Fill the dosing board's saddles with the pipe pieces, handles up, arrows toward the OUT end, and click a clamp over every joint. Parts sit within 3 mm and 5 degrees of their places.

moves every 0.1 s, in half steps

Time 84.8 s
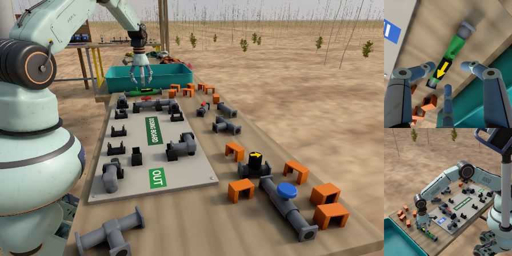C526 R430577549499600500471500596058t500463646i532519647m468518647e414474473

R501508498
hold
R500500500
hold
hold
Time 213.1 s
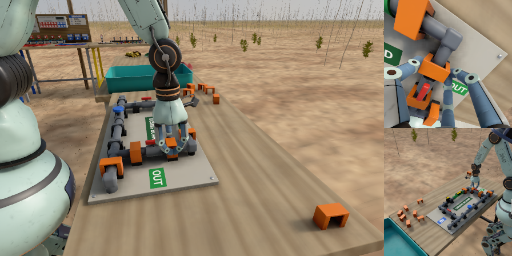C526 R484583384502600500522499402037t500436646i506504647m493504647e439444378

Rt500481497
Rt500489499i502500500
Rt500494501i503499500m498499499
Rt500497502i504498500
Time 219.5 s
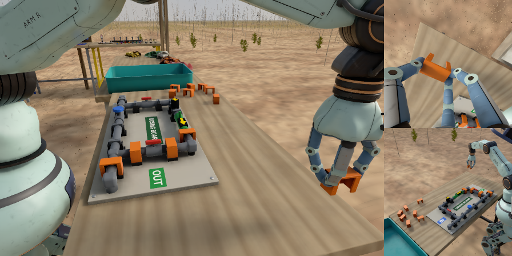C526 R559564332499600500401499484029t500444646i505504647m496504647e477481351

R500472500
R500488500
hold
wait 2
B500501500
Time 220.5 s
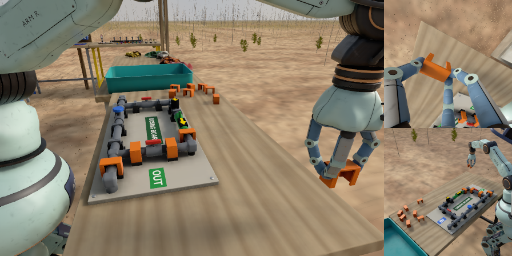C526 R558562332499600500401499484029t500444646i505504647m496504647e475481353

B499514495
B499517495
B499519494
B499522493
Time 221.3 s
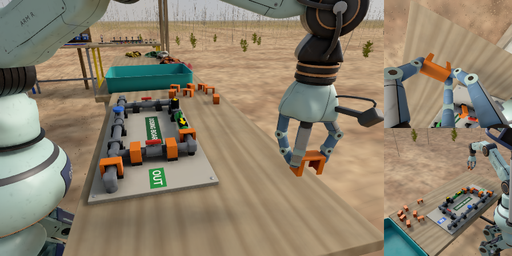C526 R546562341499600500401499488029t500444646i505504647m496504647e465481365

B498532489
B498534489
B498535488
B498536487
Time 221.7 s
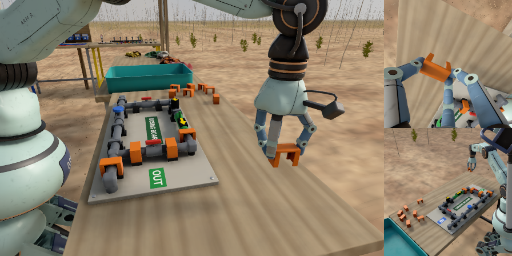C526 R537562349499600500400499492029t500444646i505504647m496504647e457481375

B498537487
B498538487
B497539487
B497540487
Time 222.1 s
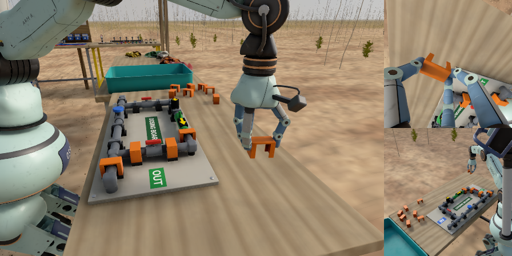C526 R528562357499600500400499496029t500444646i505504647m496504647e448481387

R499498502 B497540487
B498540486
B498539486
B498539486
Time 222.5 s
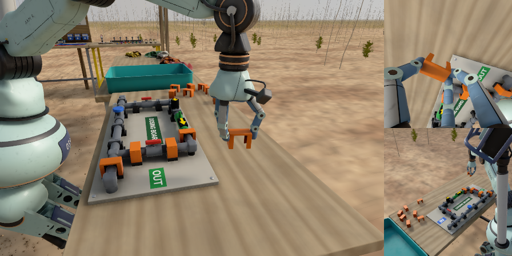C526 R518562367499600500400499500029t500444646i505504647m496504647e440480400

B498538487
B497538487
B497537488
B498536488
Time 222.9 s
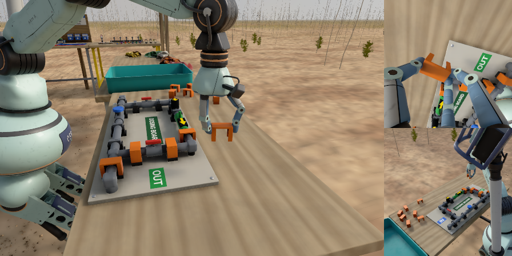C526 R509562377499600500400499504029t500444646i505504647m496504647e432480413

B498534488
B498533489
B498531490
B498529490
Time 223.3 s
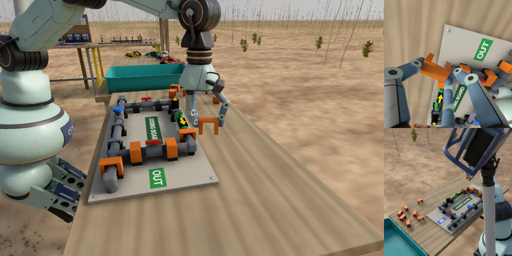C526 R501562385499600500400499507029t500444646i505504647m496504647e426480424

B498527490
B498525491
B499522492
B499520493
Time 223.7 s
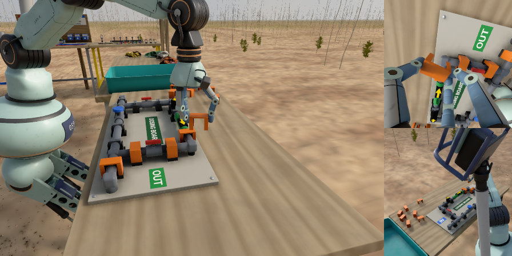C526 R496562391499600500400499510029t500444646i505504647m496504647e421480433

B499518494
B499515495
B499512496
B499509497
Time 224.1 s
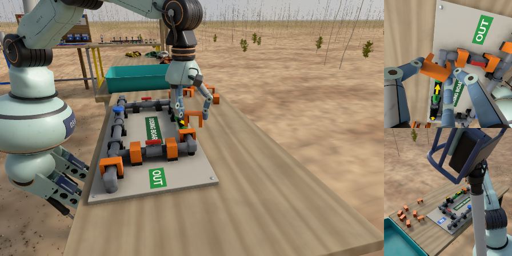C526 R492562396499600500401499512029t500444646i505504647m496504647e419480438

B499506498
B500504499
hold
hold
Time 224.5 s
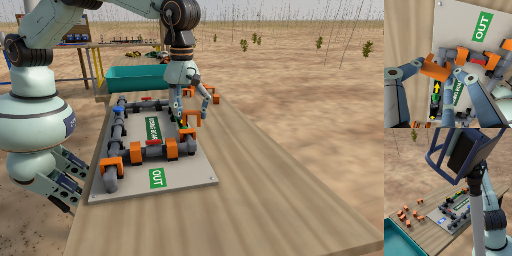C526 R491562397499600500401499512029t500444646i505504647m496504647e418480440

hold
hold
hold
hold
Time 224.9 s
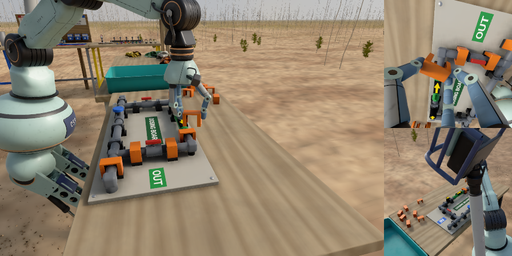C526 R492562397499600500401499512029t500444646i505504647m496504647e418480440

R500496500
R497490500
R487476500500498500500
R470464499500494500500
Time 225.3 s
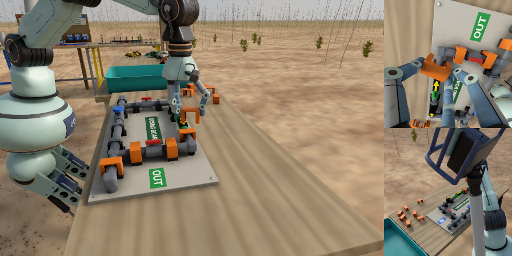C526 R491559397499600500401499511029t500444646i505504647m496504647e417478440

R434460498500488500500
R400468495500484500500
R380480494500480500500
R372494495500478500500
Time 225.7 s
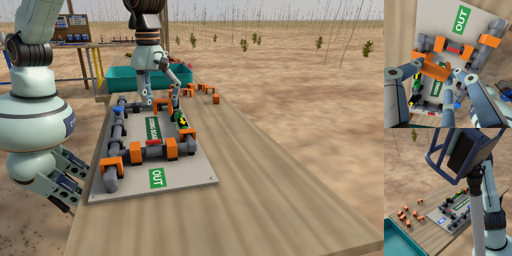C526 R468553396500600500400500498029t500444646i505504647m496504647e404461444

R369510495502476501500
R372524495502478501500
R380540494500480503500
R396554494499482502500
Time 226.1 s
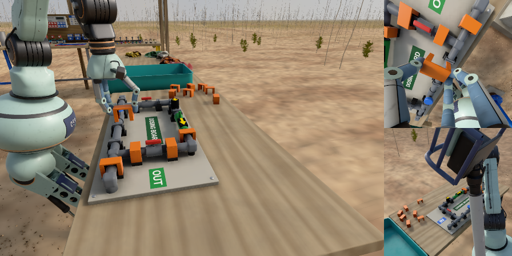C526 R441559395500600500402500482029t500444646i505504647m496504647e390449448

R430562497500486500500
R463560498
R486546499500498503500
R497530500
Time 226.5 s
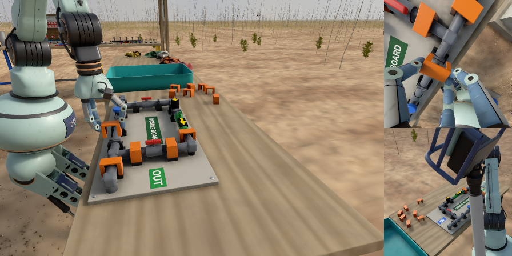C526 R433570395500600500403500477029t500444646i505504647m496504647e390450445

R500514500
R500504500
hold
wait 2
R502506501
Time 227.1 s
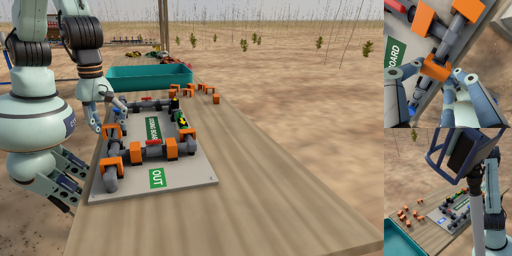C526 R433571395499600500403499477029t500444646i505504647m496504647e391451445

R503512503500502503500
R503516503
R502518501500502500500
R500522500
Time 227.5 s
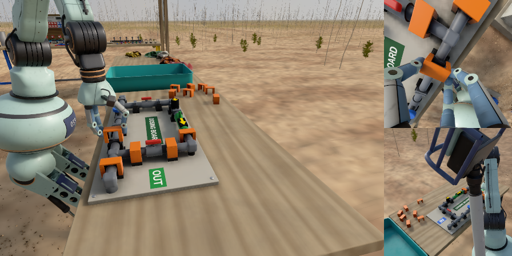C526 R434575396498600500402498478029t500444646i505504647m496504647e393452444

R500528500
R500534500
R501536498
R500536500
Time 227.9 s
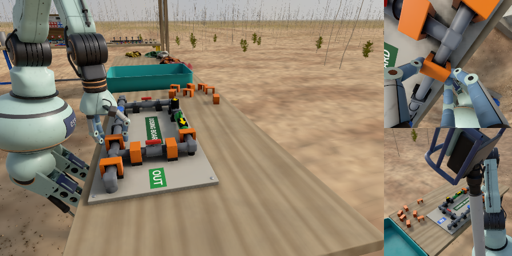C526 R434582395498600500402499478029t500444646i505504647m496504647e396455441

R500534500
R500536500
hold
R500520500
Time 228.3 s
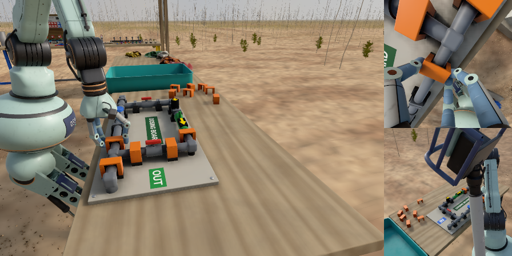C526 R434583396501600500402501478029t500444646i504504647m496504646e396456440

R500508500
R500506500
hold
hold
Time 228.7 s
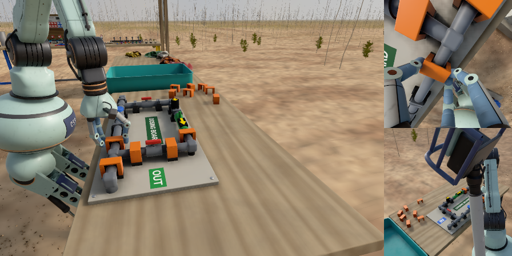C526 R434583396499600500402500478029t500444646i505504647m496504647e396456441

Rt500501502i484490488m515490488
Rt500485500i504501500m496501500
Rt500483499
Rt500481497
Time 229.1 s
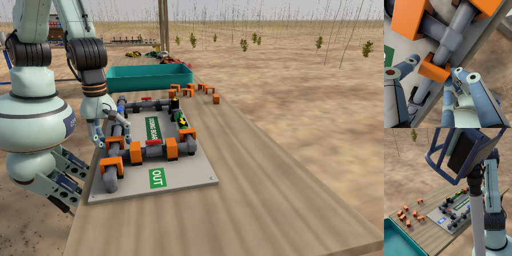C526 R433583395499600500402499478040t500432646i507504647m493504646e396456440

Rt500489499m498501500
Rt500493500i502500500m498500500
Ri502499500m497499500
Rt500499501i503498500m497498501
Ri502497500m497497501
Rt500501501m498497501
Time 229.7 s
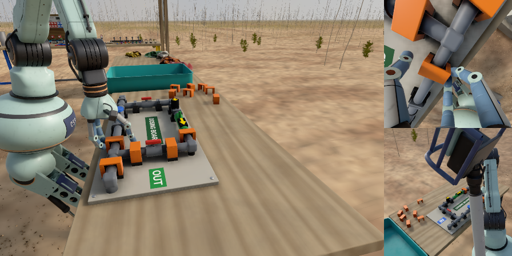C526 R434584396499600500402499478052t500420646i509505647m490505647e396456440

Ri501497500m500497500
Ri500497500m501497499
Ri499497501m503497499
R498496499m503498498
R497492497
R498476499
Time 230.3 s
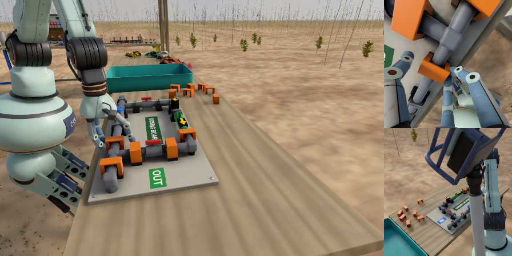C526 R433583395499600500402499478050t500421646i509504648m492504647e396456440

R499458502i499502498m499502501
R502448510500498500500i500505497m498504501
R505450522500494500500i501506498
R513458550500486500500i501501500m499501501
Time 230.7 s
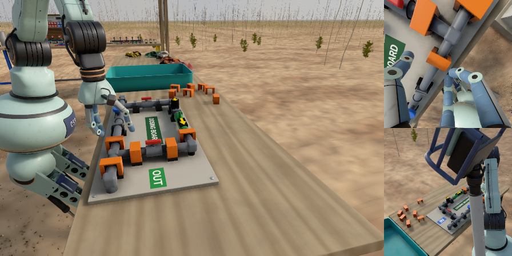C526 R434573398499600500403499476051t500421646i508507645m491506647e391451445

R520464579502480501500t500501500m500499500
R526470600502476501500i500497501
R529478610500472500500
R529484615501470498500
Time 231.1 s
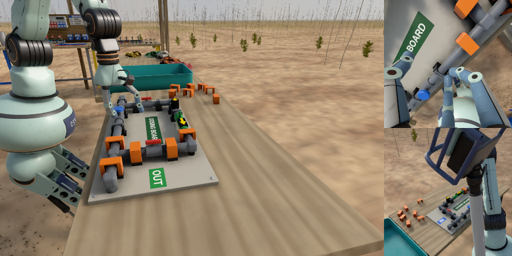C526 R438567414498600500407498462051t500422646i509506646m491506647e388445458

R528488614503472500500
R531490614503472500500
R532494615503470500500
R531496616503470500500
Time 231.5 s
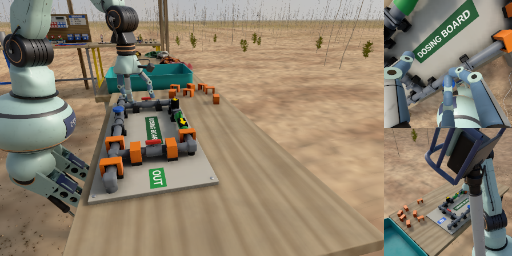C526 R446564443499600500420499440050t500422646i509505647m491506647e386443468

R529498615501472498500
R529498615501472498500
R531500614503472500500
R532502615503470500500
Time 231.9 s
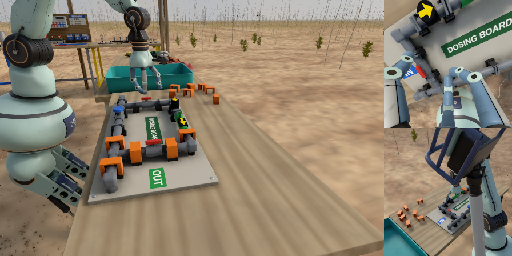C526 R451563464499600499432499426050t500422646i509505647m491506647e387443475

R531504616503470500500
R532506615503472500500
R532508615501472498500
R531512616501470498500
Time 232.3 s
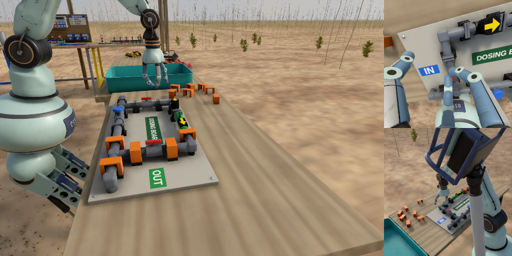C526 R458564489499600500450499413050t500422646i509505647m491506647e392446483

R529514615503470500500
R532516612503472500500
R532520612501472498500
R529528607501472498500
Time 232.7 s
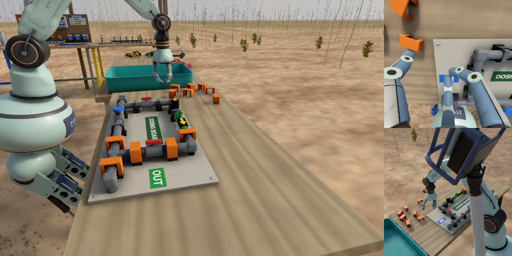C526 R465567514499600500470500404050t500422646i509505647m491506647e400453493

R526534597501476498500
R518538569503484500500
R511540543503490500500
R506534518501494498500
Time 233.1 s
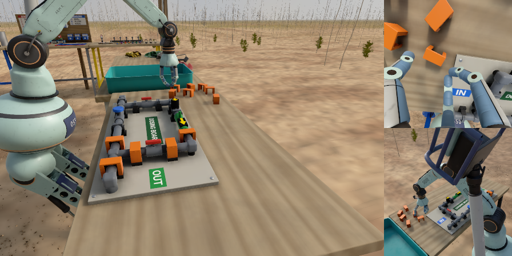C526 R470576533499600500486500401050t500422646i509505647m491506647e407462501

R502524504
R500514500
hold
hold
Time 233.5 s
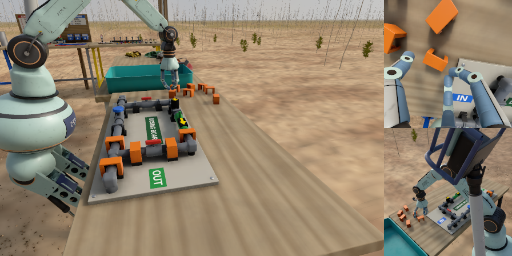C526 R470580534500600500488500401050t500422646i509505647m491506647e408464502

hold
R500510500
R500522500499500502500
R500530500
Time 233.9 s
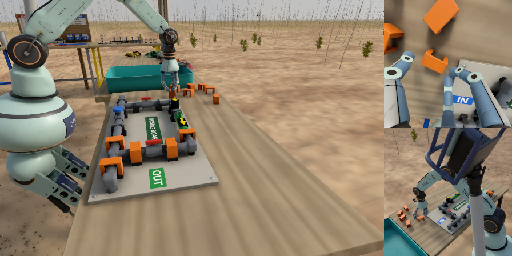C526 R470583534499600500488500401050t500422646i509505647m491506647e409465503

R500532500
R500530503
R501522506
R501512506
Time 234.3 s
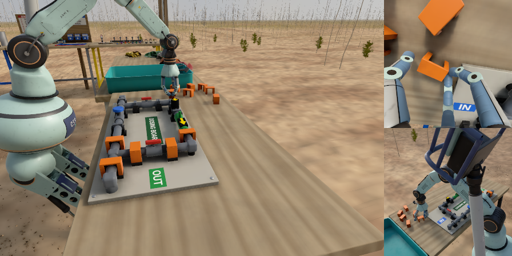C526 R470588534499600500488500401050t500422646i509505647m491506647e412468504

hold
hold
hold
Rt500517500i496498500m505497500
hold
